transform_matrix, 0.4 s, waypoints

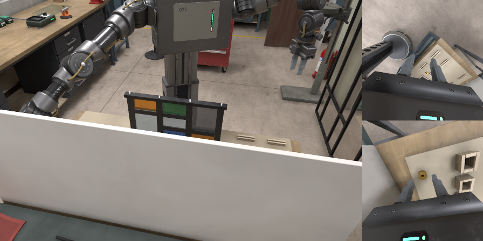R 475 -732 920, -1 0 -100, -89 47 0, 47. L 409 380 1184, 0 0 -100, 100 0 0, 40. Base. Camera 1292 -401 1722, -76 22 -62, 27 96 1
right matrix: -0.465 -0.885 -0.005 0.475 -0.885 0.465 0.001 -0.732 0.002 0.005 -1.000 0.920; gripper: 0.047
left matrix: 0.000 1.000 0.000 0.409 1.000 0.000 0.002 0.380 0.002 0.000 -1.000 1.184; gripper: 0.040
base: 0.000 0.000 0.000

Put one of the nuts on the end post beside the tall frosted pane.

right matrix: -0.465 -0.885 -0.004 0.476 -0.885 0.465 0.000 -0.733 0.002 0.004 -1.000 0.887
left matrix: -0.005 1.000 -0.001 0.410 1.000 0.005 0.001 0.380 0.001 -0.001 -1.000 1.184
base: 0.000 0.000 0.001
